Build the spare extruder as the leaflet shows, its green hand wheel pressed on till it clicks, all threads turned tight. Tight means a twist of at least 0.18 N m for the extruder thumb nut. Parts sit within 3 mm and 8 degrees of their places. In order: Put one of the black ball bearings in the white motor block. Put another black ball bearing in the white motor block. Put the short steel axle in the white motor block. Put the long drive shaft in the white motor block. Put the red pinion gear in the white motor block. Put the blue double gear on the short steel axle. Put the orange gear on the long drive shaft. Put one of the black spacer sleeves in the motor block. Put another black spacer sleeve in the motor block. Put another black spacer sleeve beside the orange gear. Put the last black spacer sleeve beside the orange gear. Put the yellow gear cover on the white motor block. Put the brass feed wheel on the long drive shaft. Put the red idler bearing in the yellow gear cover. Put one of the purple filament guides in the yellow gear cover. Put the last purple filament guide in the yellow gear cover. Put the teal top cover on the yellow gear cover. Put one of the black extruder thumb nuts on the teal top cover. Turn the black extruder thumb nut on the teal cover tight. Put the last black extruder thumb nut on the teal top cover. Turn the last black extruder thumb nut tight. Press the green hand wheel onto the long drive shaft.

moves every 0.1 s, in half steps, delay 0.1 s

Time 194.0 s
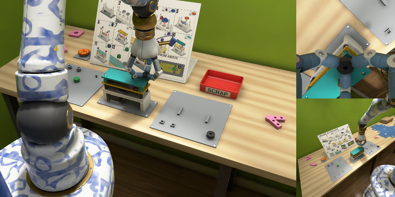C538 R492648465500600500475500403020t500482631i515509631m485508631e447537416

hold
R498500501500494500500t500505498i492495495m508495495
R498498501500488500500t500502499i497498498m503498498
R498498501500480500500t500499500i501500500m500501500
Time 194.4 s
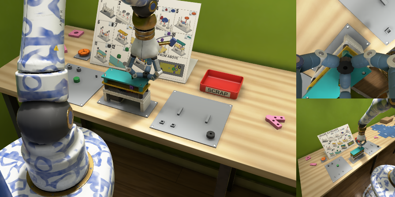C538 R492648465500600500475500403020t500481632i515509632m485508631e447537416

R498498501500468500500i501500500m499501500
R498498501500440500500t500498500i501501500m498501500
R500500500499410498500t500498500i502501500m498501500
R501500502499392498500t500497499i502500499m498501500
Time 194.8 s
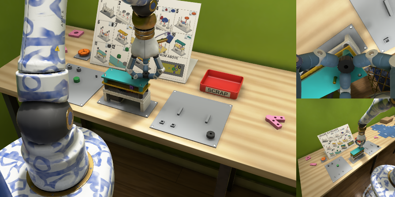C538 R492647465500600500507500400024t500479632i517511632m483509632e448537415

R501500502500390500500m498501500
R502498499502392499500t500499500
R501498497502392499500
R500500500499390498500m499501500
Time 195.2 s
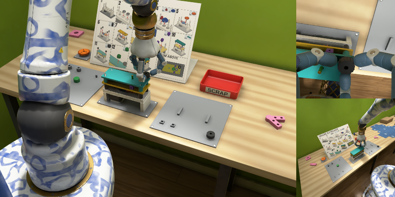C538 R492647465500600500576500435028t500477631i519511631m481510632e452536412

R500500500499390498500i501501501m499501501
R500500500500392500500t500499501
R500498500500392500500m499501501
R500500500499392498500
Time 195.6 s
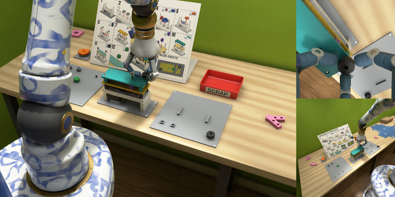C538 R492647465500600500600500507029t500477632i520511632m480511632e455536410

R500500500499390498500
R500500500500390500500
R500500500500392500500
R500500500500392500500
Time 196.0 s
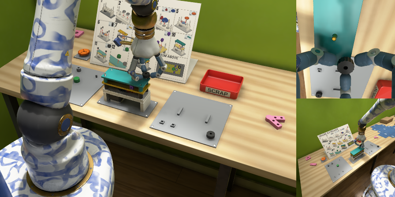C538 R492647465500600500565500576030t500476633i520512632m480511633e458536409

R500500500499392498500
R502500499499392498500
R502500499499390498500
R499500498500390500500
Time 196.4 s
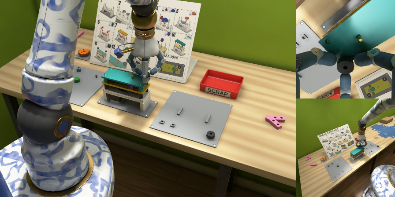C538 R492647465500600500493500600030t500476633i520512632m480511633e461536407

R500500500500392500500
R500500500499390498500
R500498500499390498500
R500498500500392500500
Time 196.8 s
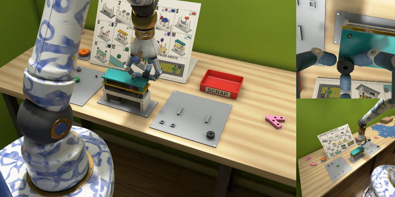C538 R492648465500600500424500565030t500476633i520512632m480511633e465536405

R500500500500390500500
R500500500499390498500
R500500500499392498500e524504486
R500500500500392500500
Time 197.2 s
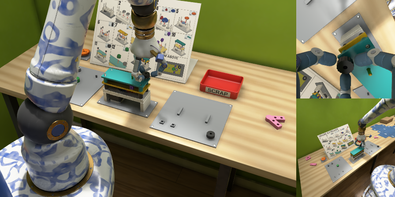C538 R492647465500600500400500493030t500476633i520512632m480511633e468536403

R502500499500390500500
R500500500500390500500
R499500498499398498500
R500500500500436500500
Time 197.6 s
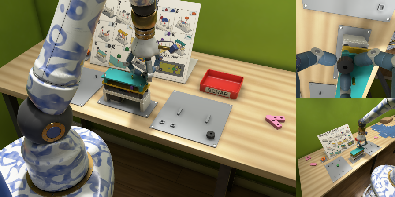C538 R492647465500600500434500425030t500476633i520512632m480511633e473538401

R500500500500474500500
hold
hold
R498498501502504499500t500503500i498499500m503499500
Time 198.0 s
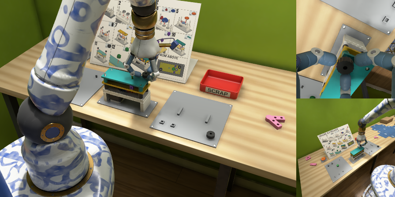C538 R492648465500600500450500413030t500476633i520512632m480511633e475538400

R498498501502510499500t500506500i496498500m504498500
R500498500500522500500m504498500
R500498500501538502500t500504500i496498500m504497500
R500500500501568502500t500498500i500499500m504497500
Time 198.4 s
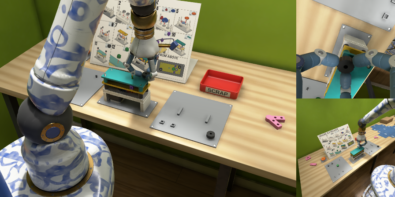C538 R492647465500600500441500419023t500481633i517510633m483510633e474538400

R499500498501598502500t500500499i498499499m502499499
R500500500500612500500t500504496i493496495m506496495
R500498500500616500500t500509494i488494492m510494492
R500498500501616502500t500510494i488494492m511493491
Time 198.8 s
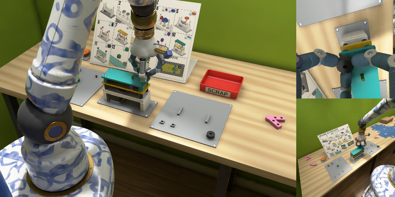C538 R492647465500600500403501475021t500481632i516509632m485509632e471537402

R500498500501618502500t500509495m511493492
R500498500501618502500
R500498500501618502500
R500498500501616502500
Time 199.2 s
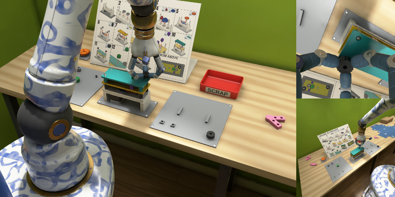C538 R492648465500600501417500556020t500481632i515509631m485509632e467536404

R500498500501616502500
R499496498501616502500
R499496498501616502500
R497498499499616503500
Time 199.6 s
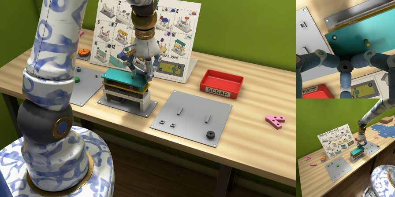C538 R492648465500600501485499599020t500482632i515509632m485509632e463536406

R497498499499618503500
R497498499501616502500
R497498499501616502500
R497498499501616502500
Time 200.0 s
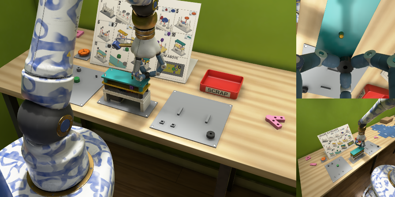C538 R492648465500600501563500577020t500482632i515509632m485509632e460536408

R497498499501616502500
R497498499501616502500
R498498501499616503500i490493493m511492492
R497498502499616503500
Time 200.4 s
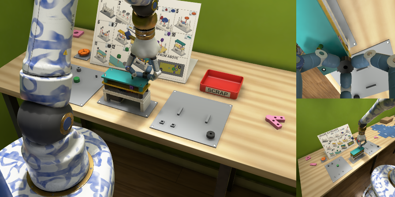C538 R492648465500600501600500505020t500482632i515509632m485509632e456536410

R497498502500616500500
R497498502500616500500
R497498502501618502500
R497498502501616502500
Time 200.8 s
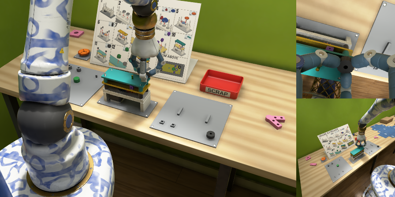C538 R492648465500600500570500429020t500482632i515509632m485509632e453536412

R498498501500614500500
R497498502498614501500
R497498502501610502500
R498498501501570502500t500507496m510491491
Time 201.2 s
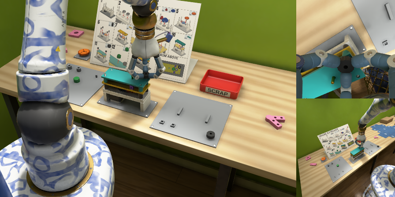C538 R492647465500600500495500400020t500482632i516509632m485509632e449537414

R498498501500528500500
hold
hold
R500500500500500500500
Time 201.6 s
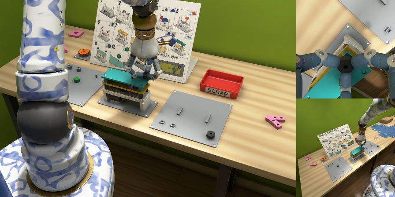C538 R492647465500600501473501404020t500482632i516509632m485509632e447537415

hold
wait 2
R500500500500500500500
hold
hold
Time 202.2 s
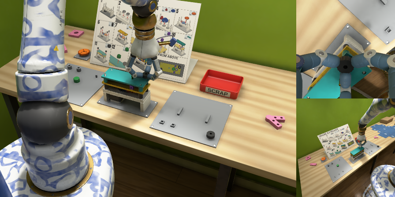C538 R492648465500600501473501404019t500482632i516509632m485508632e447537415

hold
Rm510492493
R498498501500494500500t500504498i495497497m505496497
R499496503500488500500t500499500i499500500m501500500
R499496503500480500500i501500500m499501500
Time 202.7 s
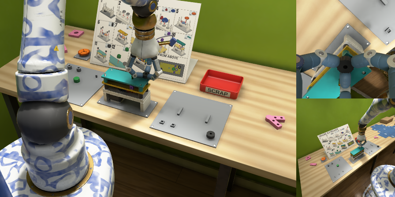C538 R492648465500600501476501403020t500481632i516509632m485508632e447537415

R498496501500470500500t500498500i502500500
R498498501499440498500t500498500i502500499m498501499
R500500500499410498500t500496500i503500499m497501499
R500500500499392498500t500497500
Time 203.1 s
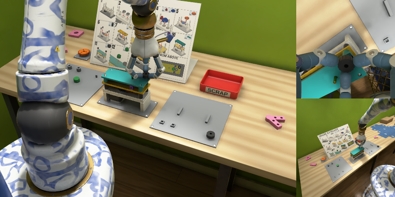C538 R492647465500600500508500400025t500479632i518511632m483509632e448537414

R500500500500390500500
R500498500500392500500m499501501
R500498500501392497500m499501501
R502500499501390497500i500501501
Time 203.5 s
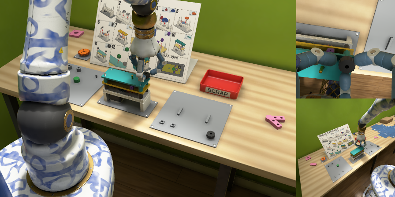C538 R492647465500600500576500435029t500477632i520511632m481510632e452536412

R500500500499390498500m499501500
R500500500500392500500m499501500
R500498500500392500500
R502500499499392498500
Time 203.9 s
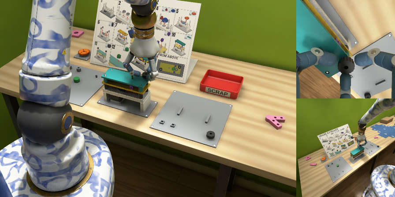C538 R492647465500600501600500507031t500476632i520512633m480511632e455536410

R500500500499390498500
R500500500499390498500
R500498500500392500500
R500500500500392500500
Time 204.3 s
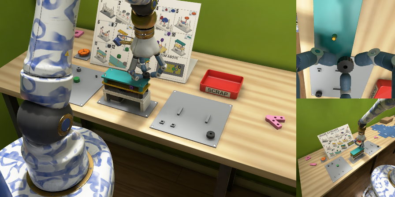C538 R492647465500600500565499576031t500476632i520512633m480512632e458535408

R500500500499390498500
R499500498499390498500
R500500500499390498500
R502500499499392498500
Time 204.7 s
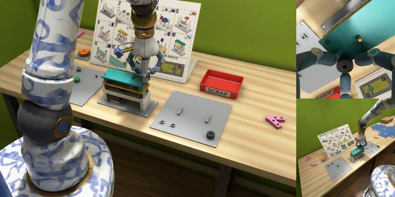C538 R492647465500600500493500600031t500476632i520512633m480512632e461535407

R502500499499390498500
R500500500500390500500
R500500500500392500500
R500500500499390498500
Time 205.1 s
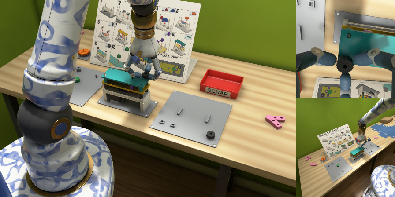C538 R492647465500600500424500565031t500476632i520512633m480512632e464536405

R500498500499390498500
R500498500499390498500
R502500499499392498500
R499500498500392500500
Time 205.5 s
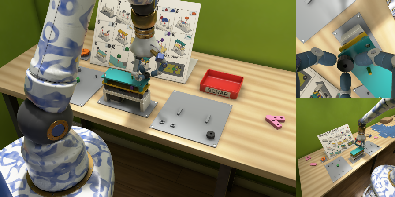C538 R492647465500600500400500492031t500476632i520512633m480512632e468536403

R500500500500392500500e527506486
R500500500499392498500
R502500499499398498500
R500500500500434500500
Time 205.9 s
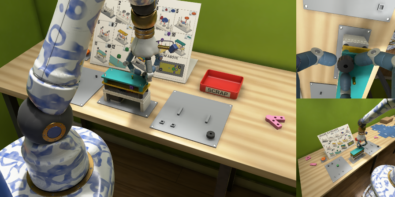C538 R492647465500600500434500425031t500476632i520512633m480512632e473537401

hold
R500500500500496500500
hold
Rt500503500i497498500m502499500
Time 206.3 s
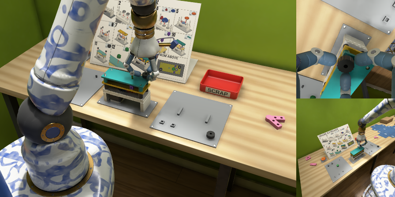C538 R492647465500600500451500413031t500476632i520512633m480512632e475538400

R500500500500504500500t500505500i496497500m504498500
R500500500500510500500t500505500i496497500
R500500500500522500500t500504500i495497500m504498500
R499500498501538502500t500498500i500500499m504498500
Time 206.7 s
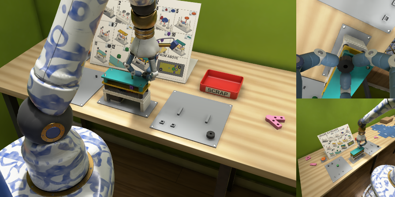C538 R492647465500600500446500416023t500480633i517510633m483510632e474538400

R499500498501568502500t500499500i499499499m501500500
R500500500500598500500t500503498i494497496m504497497
R500500500500614500500t500508496i489494494m508494494
R500498500501616502500t500510494i487493492m511492492
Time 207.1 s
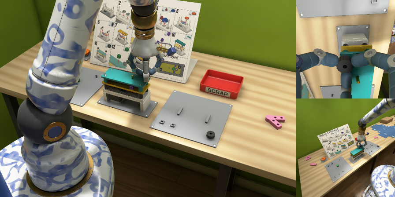C538 R492647465500600500410500456021t500480633i516508632m485510632e472537401

R500498500501616502500
R501498502500616500500
R500498500500616500500
R500498500501618502500
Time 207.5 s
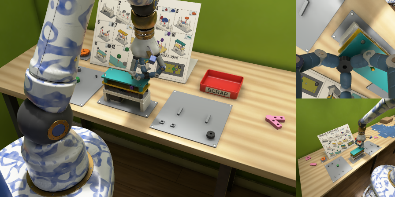C538 R492647465500600500407500537020t500481632i515508632m485509632e467536403

R500498500501616502500
R500498500501616502500
R500498500501616502500
R500498500499616503500
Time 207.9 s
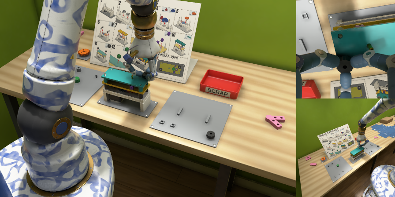C538 R492647465500600501465499594020t500481632i514508632m485509632e464536405

R499498498499616503500
R499498498500616500500
R499498498500616500500
R499498498501618502500i490492492m510492492
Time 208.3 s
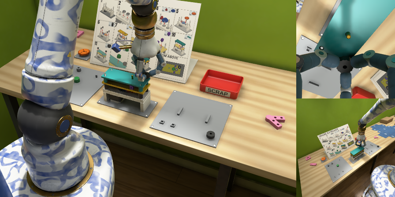C538 R492647465500600500546500589020t500481632i514509632m485509632e460536407

R499498498501616502500
R499498498501616502500
R496498498499616503500
R496498498499616503500
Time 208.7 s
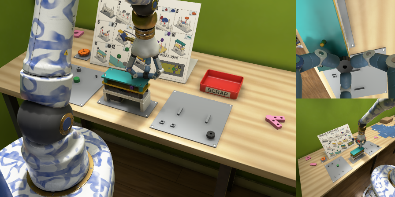C538 R492647465500600500597500526020t500481632i515508632m485509632e457536409

R496498498501616502500
R497498499500616500500
R496498500500616500500
R496498500499618503500
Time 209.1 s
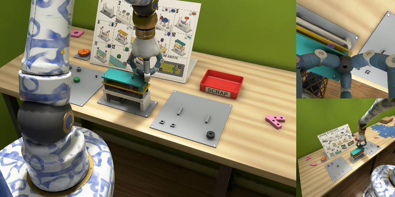C538 R493647465500600500584500445019t500482632i515508632m485509632e453536411

R496498500501616502500
R496500500500616500500
R496500500500616500500
R497500502499608503500
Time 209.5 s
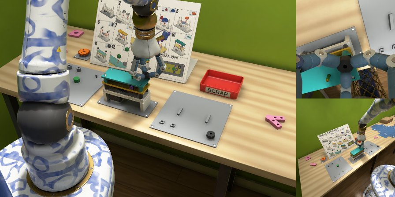C538 R492647465500600500516500401020t500482632i515508632m485509632e449537414

R497500502499570503500
R497500502500528500500
Rt500507496m509491492
hold
